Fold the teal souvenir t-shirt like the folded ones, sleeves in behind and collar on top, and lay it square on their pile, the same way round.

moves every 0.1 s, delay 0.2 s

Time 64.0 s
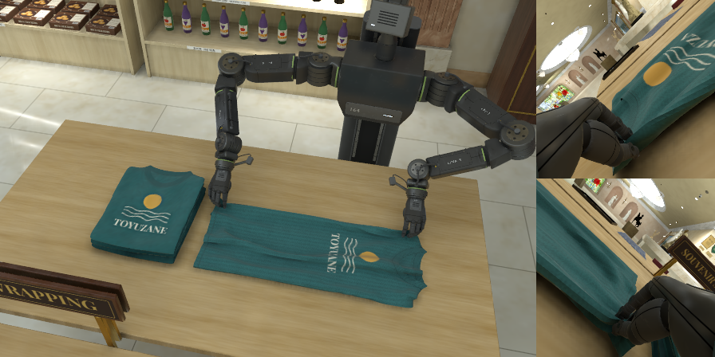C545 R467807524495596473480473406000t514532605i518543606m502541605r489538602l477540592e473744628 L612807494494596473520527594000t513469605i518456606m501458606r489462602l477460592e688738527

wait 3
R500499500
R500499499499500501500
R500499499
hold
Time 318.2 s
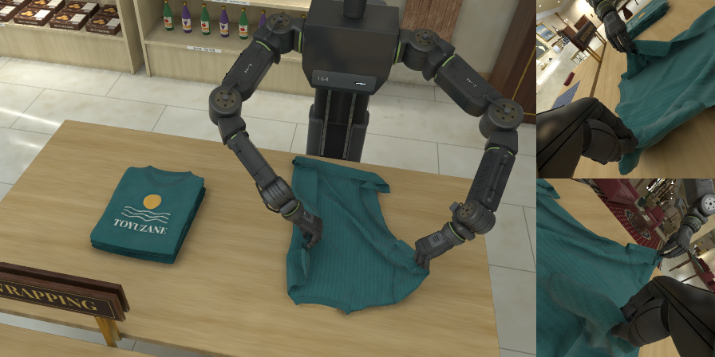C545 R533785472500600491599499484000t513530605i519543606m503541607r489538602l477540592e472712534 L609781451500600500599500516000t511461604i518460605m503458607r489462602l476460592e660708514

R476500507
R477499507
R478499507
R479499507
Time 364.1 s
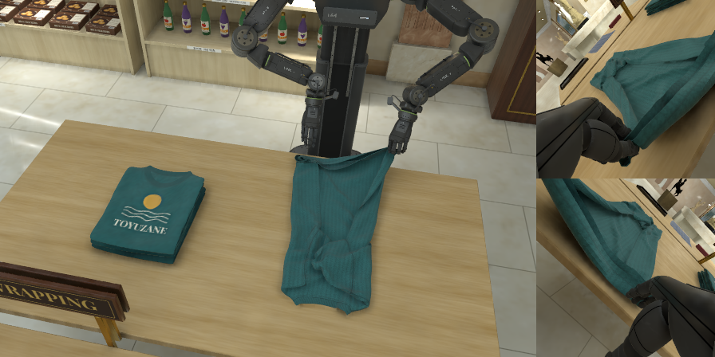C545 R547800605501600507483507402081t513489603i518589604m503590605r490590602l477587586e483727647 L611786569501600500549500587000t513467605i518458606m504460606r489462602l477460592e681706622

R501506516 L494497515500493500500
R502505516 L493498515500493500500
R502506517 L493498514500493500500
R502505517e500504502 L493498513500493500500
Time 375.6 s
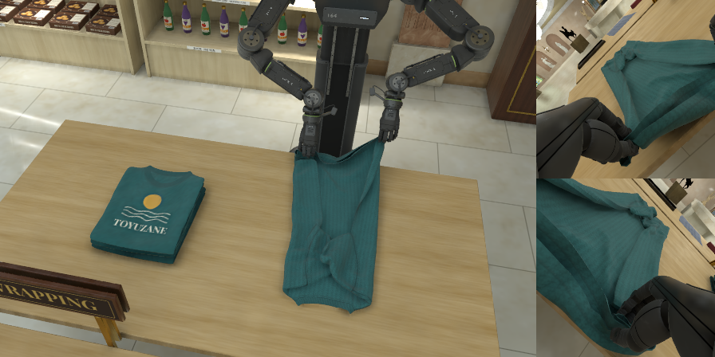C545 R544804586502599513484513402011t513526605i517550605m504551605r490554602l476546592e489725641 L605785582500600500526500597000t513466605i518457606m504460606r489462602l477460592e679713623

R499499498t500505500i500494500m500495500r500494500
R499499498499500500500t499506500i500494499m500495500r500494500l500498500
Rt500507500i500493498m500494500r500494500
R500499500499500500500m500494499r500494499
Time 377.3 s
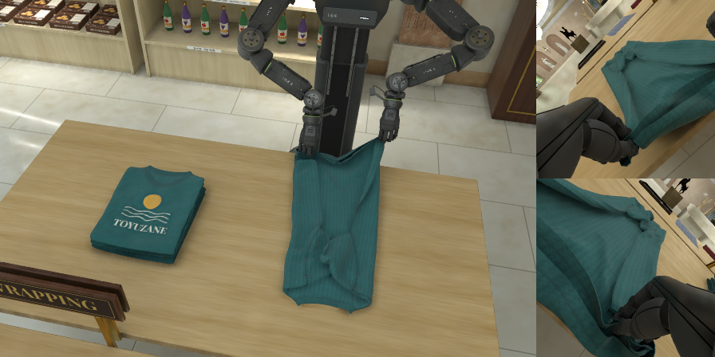C545 R544803585502600510484510402000t512534605i519542606m505543606r490538602l477540592e489726642 L605785582500600499526501597000t513466605i518457606m504460606r489462602l477460592e679713623

R500492509493500501500 L499499502494497501500
R500491510492500501500 L499500502493497501500e499504501
R500491511491500501500 L499500502492497502500
R500492512491500501500 L499500502492497502500
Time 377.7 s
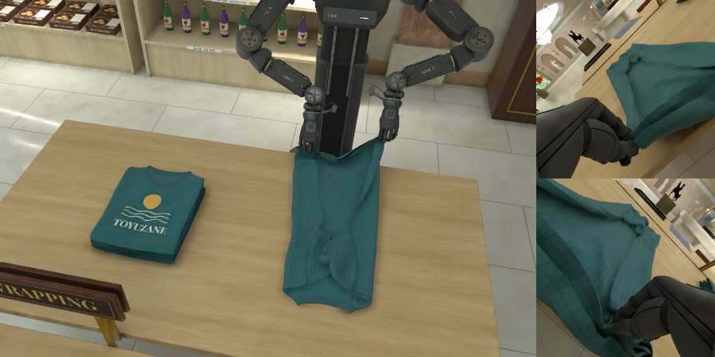C545 R544801586500600503484503401000t512534605i519542606m505543606r490538602l477540592e487726643 L604784582499600494523506597000t513466605i518457606m504460606r489462602l477460592e680714624

R500494513490500501500 L498500503492497502500
R501495513490500501500e496504506 L498501503491496501500
R501496513489500501500e497505505 L498500503491497501500
R501497513489500501500 L499501503491497501500
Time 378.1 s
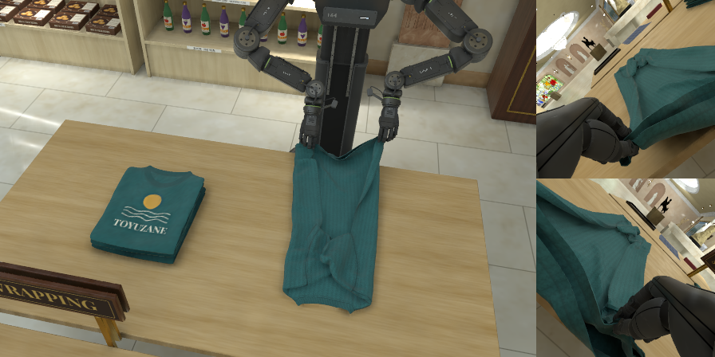C545 R544799590499600493484492402000t512534605i519542606m505543606r490538602l477540592e485727646 L604785582497599485519516597000t513466605i518457606m504460605r489462602l477460592e680716625

R501498513490500501500 L499501503491497501500
R501498513490500501500 L499501503492497501500
R501499513490500501500 L498502503492497501500
R501499513489500501500 L498502503492497501500
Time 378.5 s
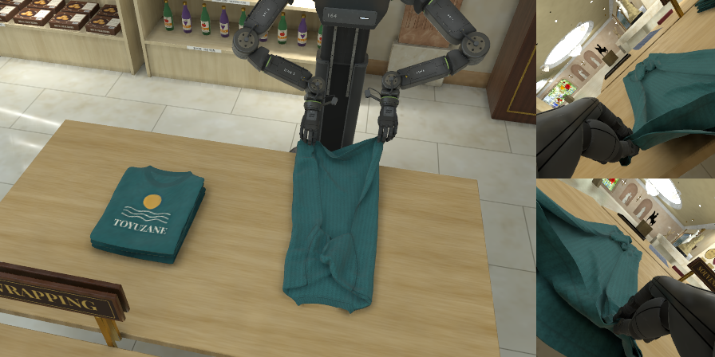C545 R545798593497598481485480403000t512534605i519542606m505543606r490538602l477540592e484729648 L604785583496597474515526595000t513466605i518457606m504460605r489462602l477460592e679720626

R501499512489500501500 L498502503491497501500
R501500512489500501500 L499502504491497500500
R501501512489500501500e502513511 L499502504491497500500
R502502512489500501500e502517516 L499502504491498500500
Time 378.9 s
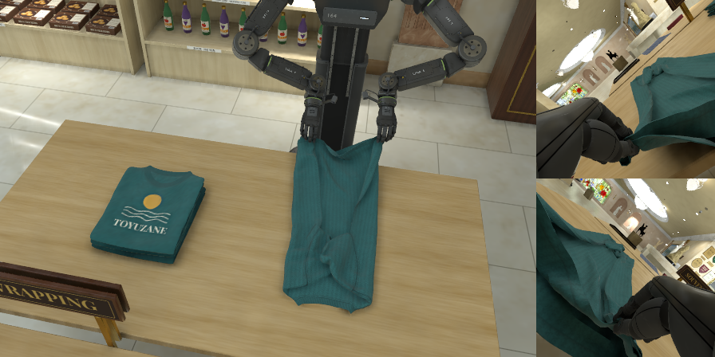C545 R545797597495595469485468406000t512534605i519542606m505543606r490538602l477540592e484732651 L603786583496594465512535593000t513466605i518457606m504460605r489462602l477460592e678723627

R501502511490500501500e502520520 L499502503491498501500
R501503511490500501500e502521523 L499503503491497501500e495515506
R500504510489500501500e502521524 L499503504491497501500
R500505510490500501500e503519522 L498503504491497500500e495518510
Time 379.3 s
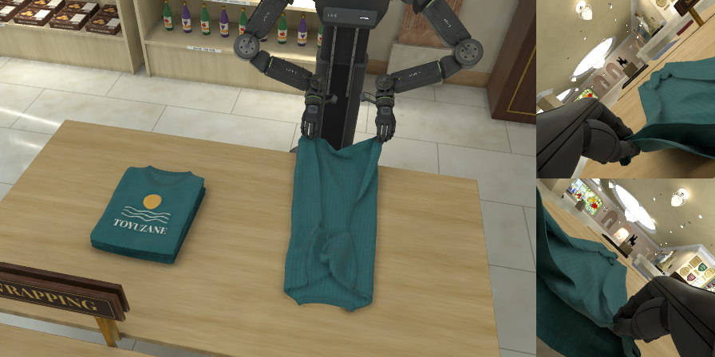C545 R546798600493590458486457411000t512534605i519542606m505543606r490538602l477540592e484737656 L603787583496590456509544589000t513466605i518457606m504460605r489462602l477460592e677727628

R500505509490500501500e504517520 L499502503491498500500e496518512
R500504508492500501500e504514516 L499502503493498500500
R501504507493500501500e504511514 L500502502494498500500e498515512
R500503505e503509511
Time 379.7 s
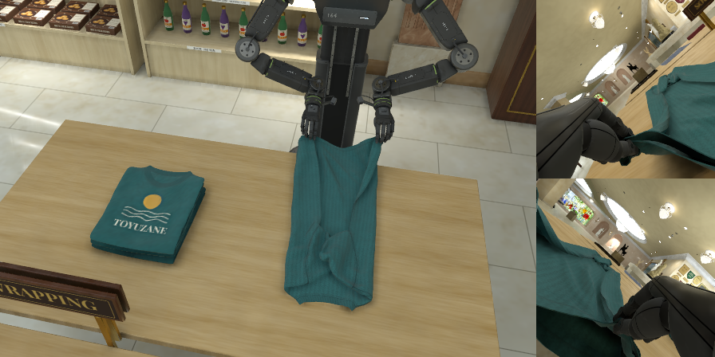C545 R546800603492585448487447416000t512534605i519542606m505543606r490538602l477540592e485744663 L603787584497585447506553585000t513466605i518458606m504460605r489462602l477460592e675732631

R500502503497500500500e502507509 L500501502497499500500e499510510
R500501502498500500500e501504506 Le500506506
hold
hold
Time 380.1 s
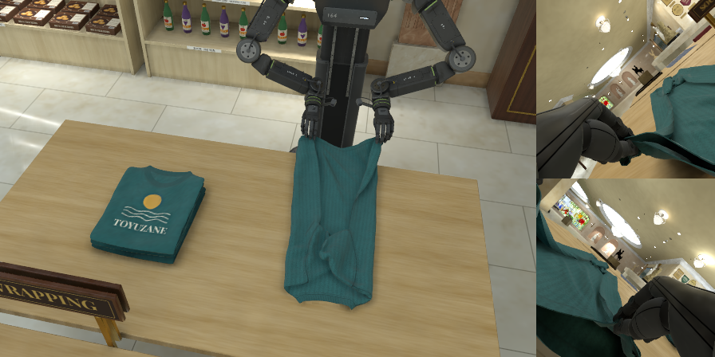C545 R546801604491582444487443419000t512534605i519542606m505543606r490538602l477540592e487747667 L603788584497582443504557582000t513466605i518458606m504461605r489462602l477460592e675736635

hold
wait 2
R500501501
R500502501e501503506
R500505502501500500500e502505509
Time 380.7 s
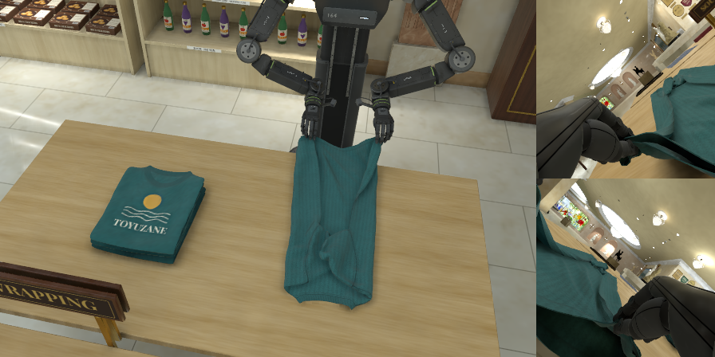C545 R546801604491582443487442419000t512534605i519542606m505543606r490538602l477540592e487748668 L603788584497582443504557582000t513466605i518458606m504461605r489462602l477460592e675737636

R499507502e502506510
R499508503502500500500e502506509
R499509502e502506509
R500509503502500499500e503506509
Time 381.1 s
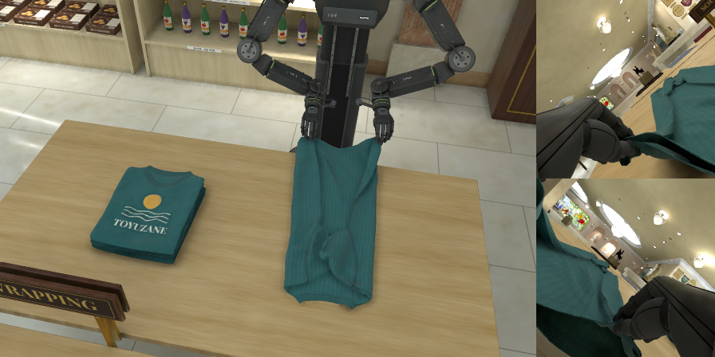C545 R546803604491582444487443419000t512534605i519542606m505543606r490538602l477540592e487749670 L603788584497582443504557582000t513466605i518458606m504461605r489462602l477460592e675737636

R500508502e503506509
R500507503e503505508
R499505502501500500500e502504508
hold
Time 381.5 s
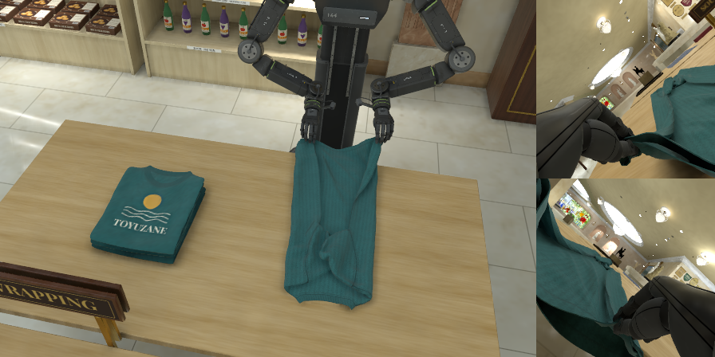C545 R546806604492583445487445418000t512534605i519542606m505543606r490538602l477540592e488751673 L603788584497582443504557582000t513466605i518458606m504461605r489462602l477460592e675737636

R499501501
hold
R500500501
hold
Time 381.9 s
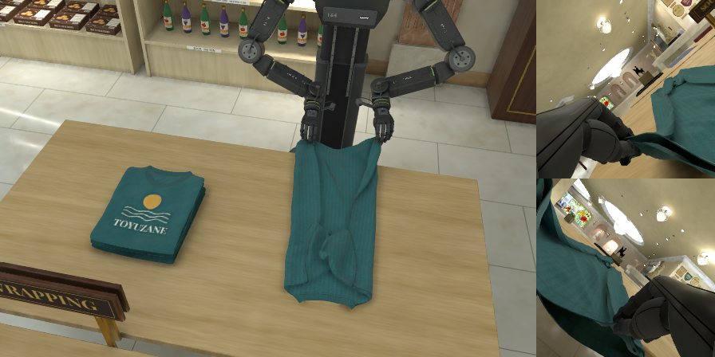C545 R546807605492584446487446417000t512534605i519542606m505543606r490538602l477540592e489752675 L603788584497582443504557582000t513466605i518458606m504461605r489462602l477460592e675737636

hold
R500499502t505534482i497482491m500491494r499502501l499502500
R500499503t502514493i498497498m499503498r499507501l497510502e501503506
R501499504t500489499i500515500m498515499r498521501l499521501e501504509
R501499504t500479499i499519500m498518499r499522500l501522500e502505511
R501499504t501477499i499518499m499516499r501515500l502516499e502504510
R500499504t501485500i499512499m500509500r502508499e501504509
